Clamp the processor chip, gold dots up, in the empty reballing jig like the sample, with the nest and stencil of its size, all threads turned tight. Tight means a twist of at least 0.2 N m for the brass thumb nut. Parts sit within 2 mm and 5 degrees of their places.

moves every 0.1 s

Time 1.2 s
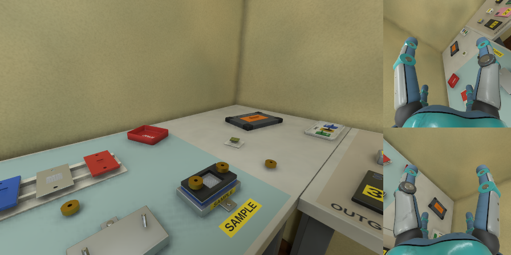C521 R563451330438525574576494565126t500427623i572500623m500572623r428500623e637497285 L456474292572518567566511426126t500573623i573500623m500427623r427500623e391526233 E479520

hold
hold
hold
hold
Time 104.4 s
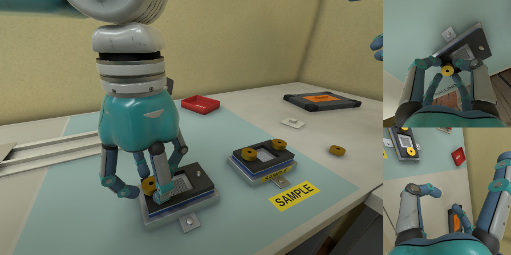C530 R573506326443564551548477584031t500477612i596500608m500522611r405500610e645451242 L486542290500600500574500567033t500523623i523500623m500477623r477500623e414484285 E494529

L500499499501444500500
L500499499501444500500
L500499500500445500500
L500499500500445500500
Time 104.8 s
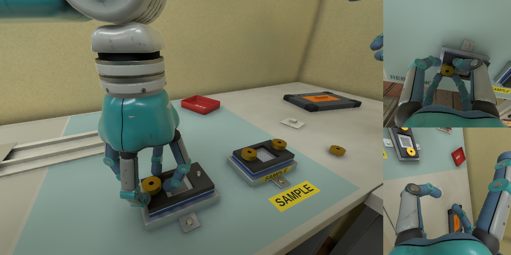C530 R573506326443564551548477584031t500477612i596500608m500522611r405500610e645451242 L486542291500600500500500600033t500523623i523500623m500477623r477500623e414488284 E494529

L500499499500444501500
L500498499500444501500
L500499499500445500500
L500499499500445500500
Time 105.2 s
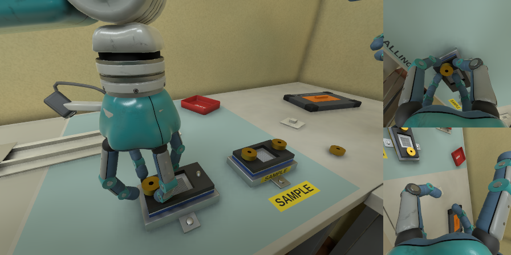C530 R573506326443564551548477584031t500477612i596500608m500522611r405500610e645451242 L486542290500600500434500575033t500523623i523500623m500477623r477500623e414493283 E494529

L500499499500448500500
L501498500501467500500
L500499499500488501500
hold
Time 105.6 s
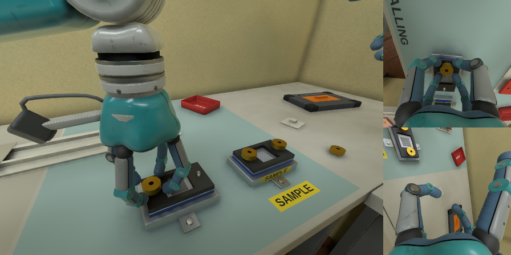C530 R573506326443564551548477584031t500477612i596500608m500522611r405500610e645451242 L486542290500600500403500524033t500523623i523500623m500477623r477500623e414496282 E494529

hold
L501498500500502500500t500497500i497500500m500504500r504500500
L501498500500503500500t500496500i496500500m500505500r505500500
L500499499500505499500t500496500i496500500m500505500r505500500
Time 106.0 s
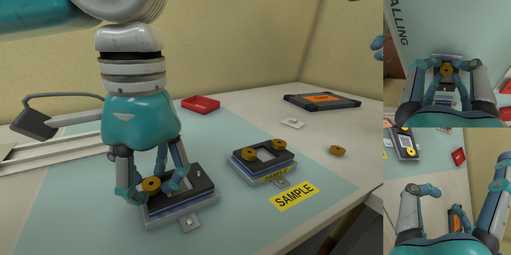C530 R573506326443564551548477584031t500477612i596500608m500522611r405500610e645451242 L486542291500600499403500526028t500521623i522500623m500479623r479500623e415495282 E494529

L500499499500509499500t500496500i496500500m500504500r505500500
L499499499500522500500t500499500i499500500m500502499r502500499
L500499499500536500500t500495498i492500497m500508496r508500496
L500499499500547500500t500489495i483500492m500517491r517500491
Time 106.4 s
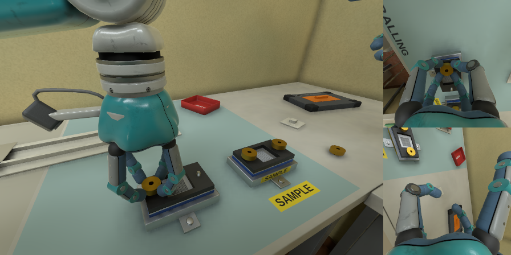C530 R573506326443564551548477584031t500477612i596500608m500522611r405500610e645451242 L486542290500600499417500555023t500518623i519500623m500482623r482500623e414494283 E494529

L499499500500552500500t500490495i484500492
L499498499500555500500
L499498499500555499500t500491495i484500492m500517491r516500491
L499498500500556499500t500489494i482500491m500519490r519500490
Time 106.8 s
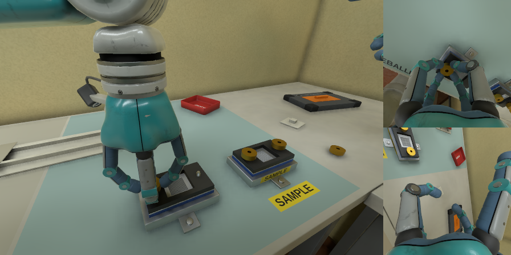C530 R573506326443564551548477584031t500477612i596500608m500522611r405500610e645451242 L486543290500600499482501598021t500517622i517500622m500483622r483500622e414489284 E494529

L499498500500556500500t500487493i480500489m500521488r521500488
L499498500500555500500i480500488m500522487r522500487
L499498500500555500500
L499498500501555499500
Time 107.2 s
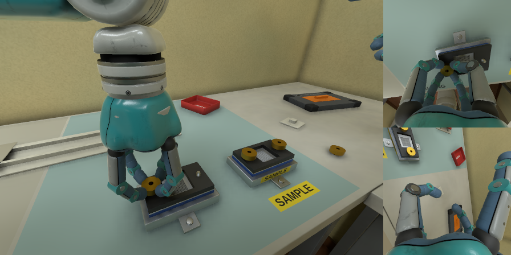C530 R573506326443564551548477584031t500477612i596500608m500522611r405500610e645451242 L486543290500600500561501579020t500517622i517500622m500483622r483500622e414485285 E494529

L499498500500556499500
L499498500500556500500
L499498500500555500500
L499498500500556500500
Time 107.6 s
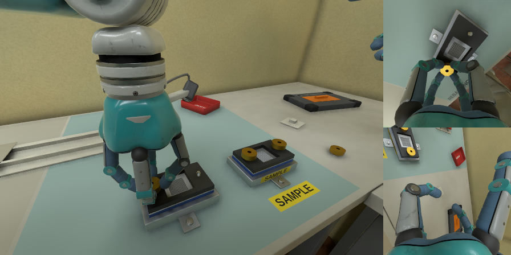C530 R573506326443564551548477584031t500477612i596500608m500522611r405500610e645451242 L486543290500600500600500507020t500517622i517500622m500483622r484500622e414482285 E494529

L499498500500555500500
L499498500500555500500
L499498500500555499500
L500498500500556499500
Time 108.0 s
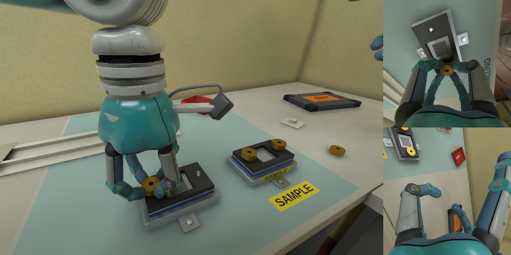C530 R573506326443564551548477584031t500477612i596500608m500522611r405500610e645451242 L486543290500600500573500431020t500517622i517500622m500484622r484500622e414479286 E494529

L500498500500556500500
L500498500500556500500
L500498500500555500500t500486492m499521488
L500498500500556500500
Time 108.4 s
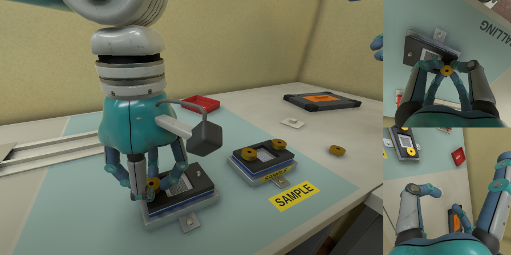C530 R573506326443564551548477584031t500477612i596500608m500522611r405500610e645451242 L486543290500600500508500400020t500517622i517500622m500483622r484500622e415476286 E494529

L500498500500556500500
L500498500500555499500
L500498500500555499500
L500498500500555500500
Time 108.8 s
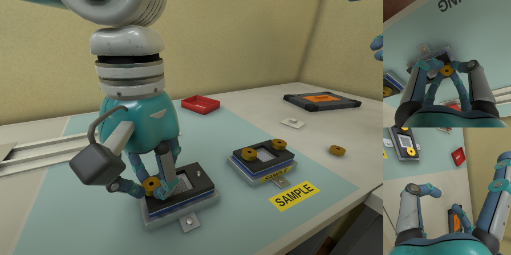C530 R573506326443564551548477584031t500477612i596500608m500522611r405500610e645451242 L486543290501600500432501427020t500517622i517500622m500483622r484500622e415474286 E494529

L500498500500552500500
L500498500500533500500
L500498500500512500500
hold
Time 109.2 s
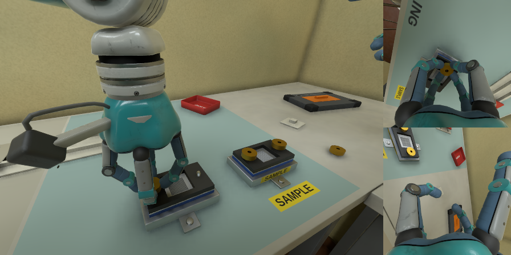C530 R573506326443564551548477584031t500477612i596500608m500522611r405500610e645451242 L486543290500600500402500479020t500517622i517500622m500483622r484500622e415473287 E494529

hold
L500498500500498500500t500490495i484500492m499516492r516500491
L500498499500493500500t500496499i494500498m500506498r506500498
L500498499500477500500t500501500i501500500m500499500r499500500
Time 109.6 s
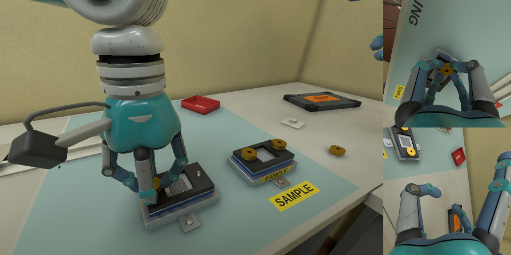C530 R573506326443564551548477584031t500477612i596500608m500522611r405500610e645451242 L486543290500600500403500475021t500517622i518500622m500483622r484500622e415473287 E494529

L500498500500460500500t500502500i502500500m500498500r498500500
L500499500500450500500t500503499i503500499m500497499r497500499
L500499499500446501500
L500499499500445501500m500498500r498500500
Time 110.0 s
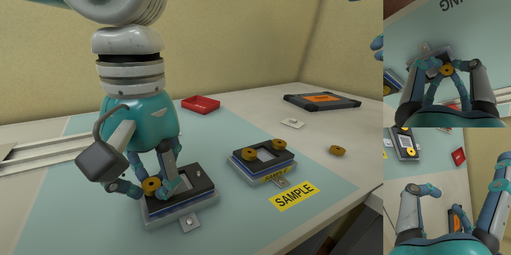C530 R573506326443564551548477584031t500477612i596500608m500522611r405500610e645451242 L486542291500600500442500419027t500520622i521500622m500480622r481500622e415475286 E494529

L500499499500444500500i501500501m500498501r497500501
L500499499501444500500t500502501i502500501m500498501r497500501
L499499499500445501500m500498501r497500501
L500499499500445500500t500502501
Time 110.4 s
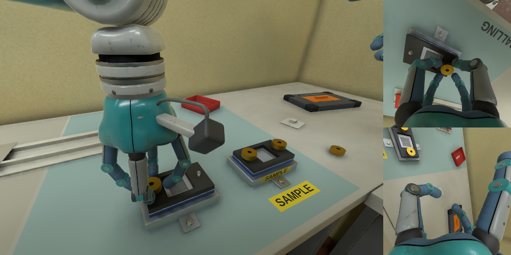C530 R573506326443564551548477584031t500477612i596500608m500522611r405500610e645451242 L486543290500600500521500402030t500522622i522500623m500478623r478500623e415477286 E494529

L501499499501445500500m500498500
L500498499500444500500r499500500
L500498499500444500500t500501500i501500500m500499500
L500499500500444501500
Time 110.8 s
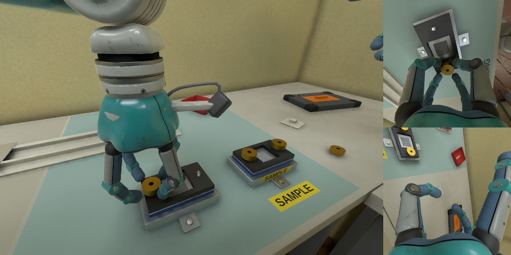C530 R573506326443564551548477584031t500477612i596500608m500522611r405500610e645451242 L486542290500600500587500450033t500523623i523500623m500477623r477500623e414480286 E494529

L500499499500445501500
L500499499501445500500
L500499499501445500500
L500499499500444500500
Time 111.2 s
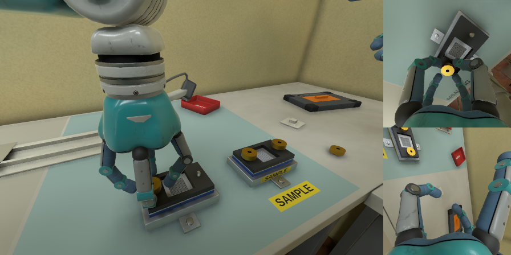C530 R573506326443564551548477584031t500477612i596500608m500522611r405500610e645451242 L486543290500600500595500531034t500524623i524500623m500476623r477500623e414483285 E494529

L500499500500444500500
L500499500500445501500
L500498499500445501500
L500498499500444500500
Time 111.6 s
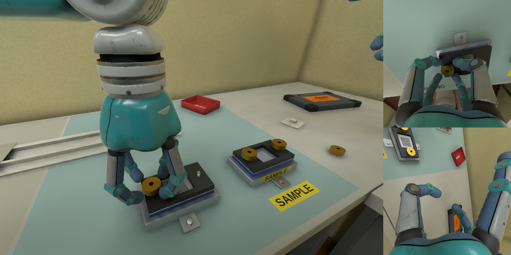C530 R573506326443564551548477584031t500477612i596500608m500522611r405500610e645451242 L486542290500600500541501591034t500524623i524500623m500476623r477500623e414486285 E494529

L500499499501444500500
L500499499500445501500
L501499499500444501500
L501499500500445500500
